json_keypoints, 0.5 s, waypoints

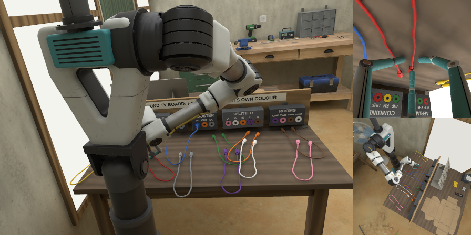R 399 132 18, 45 33 -83, -20 94 27, 33, tips 0 -25 199, 19 11 200, -19 11 199. Base. Camera -497 -338 616, 87 29 -40, 27 -96 -11
{"arm": {"points": [344.9, 92.2, 117.9, 403.9, 106.9, 11.0, 393.3, 157.1, 25.4], "thumb": [0.0, -24.6, 199.1], "index": [19.3, 11.4, 199.6], "middle": [-19.3, 11.0, 199.2]}, "base": [0.0, 0.0, 0.000]}

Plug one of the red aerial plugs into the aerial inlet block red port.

{"arm": {"points": [385.0, 104.3, 141.2, 426.2, 119.2, 26.7, 403.7, 162.8, 35.1], "thumb": [0.0, -22.7, 198.9], "index": [17.8, 9.8, 199.1], "middle": [-17.1, 9.8, 198.6]}, "base": [0.0, -0.1, 0.000]}
